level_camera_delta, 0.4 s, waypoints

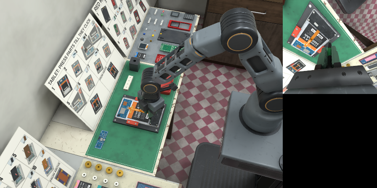R 24 1009 678, 0 100 0, 64 0 -77, 13. Base. Camera 1121, -1 80 60, 100 1 0

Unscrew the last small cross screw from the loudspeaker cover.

R500506500500464500494 B500500500
